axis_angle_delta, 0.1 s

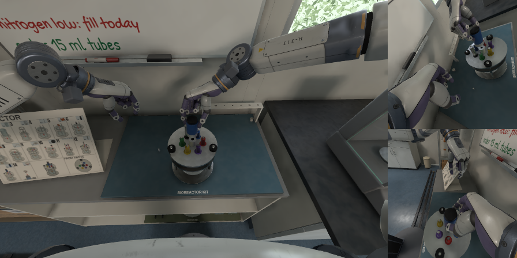R 449 4 1084, -48 17 -86, 33 94 0, 18, tips 14 24 124, 15 70 125, 6 45 63, -10 42 56, -22 42 51. L 474 216 1095, 0 0 -100, -65 76 0, 22, tips 15 -21 125, 15 -73 126, 6 -43 74, -10 -40 66, -21 -39 60. Base. Head 0 50. Camera 128 0 1435, 64 0 -77, 0 -100 0

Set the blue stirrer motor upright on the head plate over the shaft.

right position: -0.1 0.0 -1.9; rotation: 0.10 -0.98 0.19 0.2; gripper: 0.3; thumb: 0.5 3.9 -1.7; index: 0.7 -4.0 -1.9; middle: 0.0 0.0 0.0; ring: 0.0 0.0 0.0; little: 0.0 0.0 0.0
left position: -0.1 0.0 0.0; gripper: 2.2; thumb: 0.0 0.0 0.0; index: 0.0 0.0 0.0; middle: 0.0 0.0 0.0; ring: 0.0 0.0 0.0; little: 0.0 0.0 0.0
base: 0.0 0.0 0.0
